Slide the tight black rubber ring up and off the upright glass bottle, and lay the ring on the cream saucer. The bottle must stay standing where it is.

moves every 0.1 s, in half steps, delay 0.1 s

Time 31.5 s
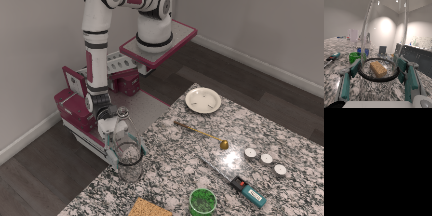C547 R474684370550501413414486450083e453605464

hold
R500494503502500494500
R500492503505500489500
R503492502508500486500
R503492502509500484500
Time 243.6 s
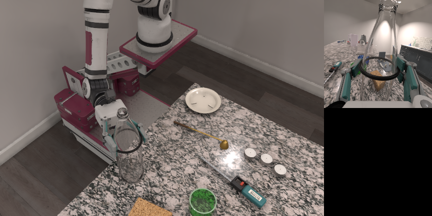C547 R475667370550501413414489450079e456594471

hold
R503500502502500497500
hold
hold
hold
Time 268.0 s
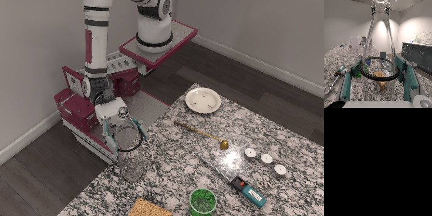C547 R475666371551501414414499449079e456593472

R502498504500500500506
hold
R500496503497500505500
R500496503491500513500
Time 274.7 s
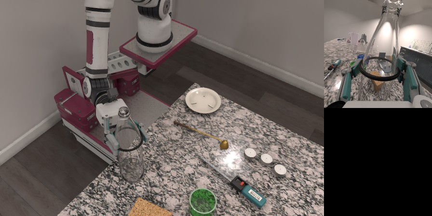C547 R476667370550501414415483450078e457593471

R500498503504500491500
R500498503507500490500
R503498502507500490500
R502498504504500491500
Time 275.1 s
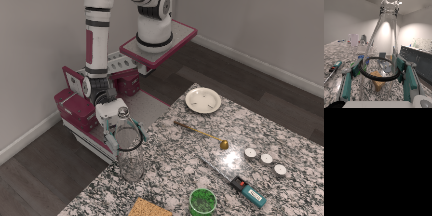C547 R476666370550501414414487450078e457593472

hold
hold
R503500502503500495500
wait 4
R502500504506500492500
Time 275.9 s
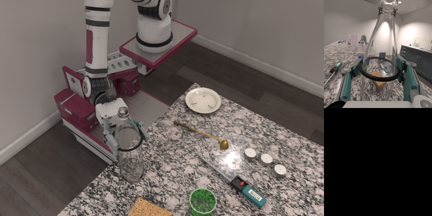C547 R476666370550501414414488450078e457593472

R502498504505500489500
R502498504505500489500
R502498504507500490500
R502498504508500489500
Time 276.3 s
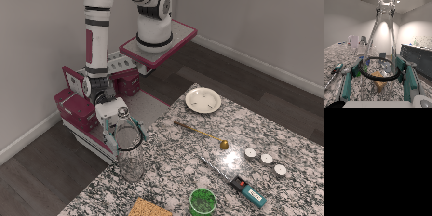C547 R476666370550501414414492450078e456592472

R502498504506500487500
hold
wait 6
R503500502502500497500
R503498502501500498510
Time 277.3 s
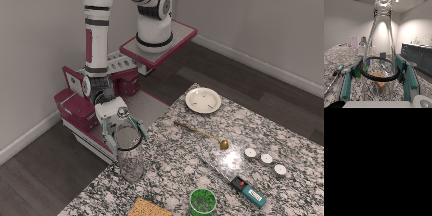C547 R475665370550501413414496450079e456592472

R502498504501500498507
R502498504501500498500
R500496503494500508500
R500496503489500519500
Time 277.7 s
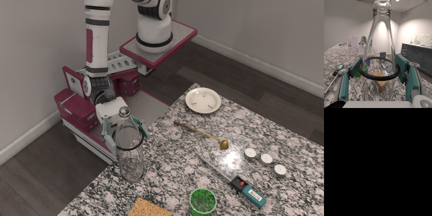C547 R476666370550501414414495450086e456592472

R499496502487500522500
R499496502488500521500
R500498503491500513500
hold
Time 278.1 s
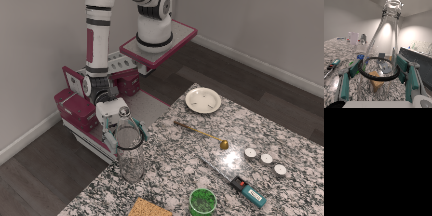C547 R476666370550501413416478451086e458592472

hold
hold
hold
R499496502500500500479
hold
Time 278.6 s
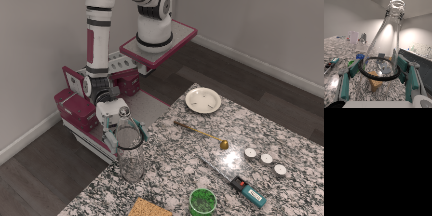C547 R476666371550501413416476451086e458592472

R500496503
hold
hold
hold
hold
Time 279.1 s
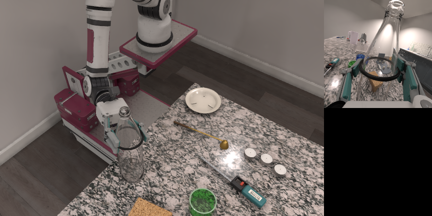C547 R476665371550501413416476451077e458592472

R499500502
R499500502500500500500
R500500500501500498500
R502500501502500497500
R500500503503500495500
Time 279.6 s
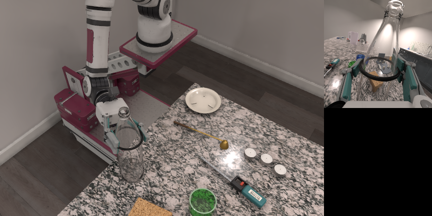C547 R476665370550501413416478451076e458592472

R500500503503500495500
R502498501505500493500
R502498501505500493500
hold
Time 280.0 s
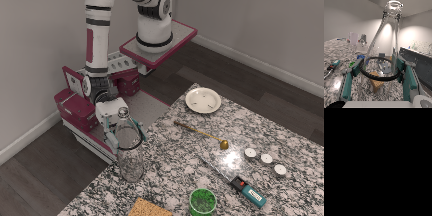C547 R476665370550501413415481451076e457592472

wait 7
R504500505503500495500
R504500505506500492500
R503500502507500490500
R503500502507500490500
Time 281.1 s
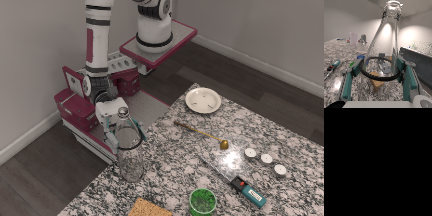C547 R476665370550501413415482451076e457592472

R504500505506500487500
R504500505506500487500
R505500503508498489500
R503500502
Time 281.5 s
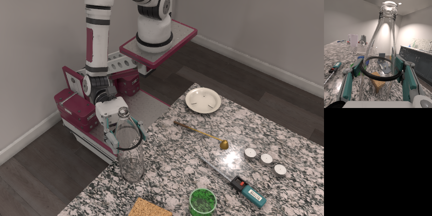C547 R476665370550501413414486451075e457592472

hold
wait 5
R502498504502500497500
R502496504500500500500
R500496503498500503500
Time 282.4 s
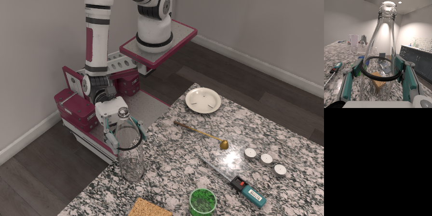C547 R476665370550501414414488450075e457591473

R499496502497500505500
R497498500497500505500
R497498500498500503524
hold
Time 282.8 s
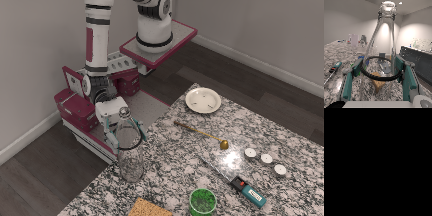C547 R476665370550501414415486450075e457592472

hold
hold
hold
R499488502
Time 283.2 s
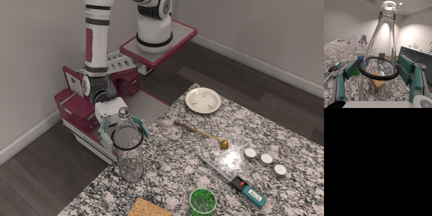C547 R475665370550501414415485450099e457592472

R499480502
R499482502
hold
hold
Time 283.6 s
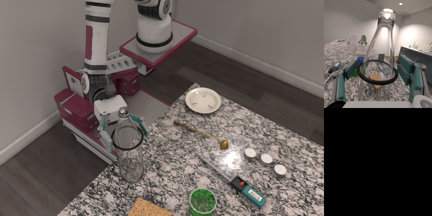C547 R475662370550501414415484450099e458590473

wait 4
R500498507502500501497
R496498512503502502500
R498496510503502502480
hold
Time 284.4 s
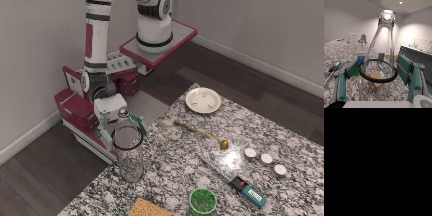C547 R475662371550503413414484451093e458589474

hold
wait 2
R500492503
R500486503
R499478502
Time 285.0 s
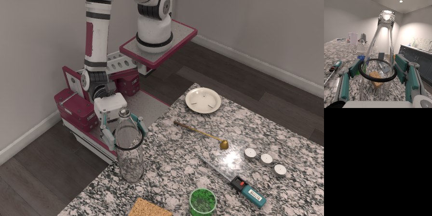C547 R475662372550504413414484451085e458589475

R499476502
R500484503
hold
hold
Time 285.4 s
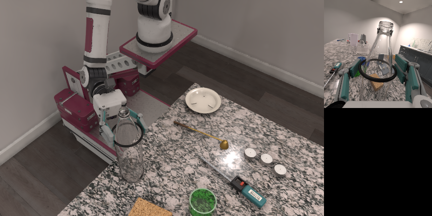C547 R475659371549503413414484451085e459587476

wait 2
R499482502
R499466502
R500440503
R500420503
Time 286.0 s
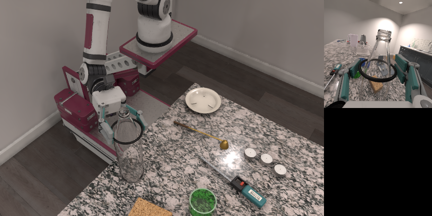C547 R475654371550503413414484451085e460585478

R500406503
R502402504500498500500
R504400508500496500500
R510404514500494503500
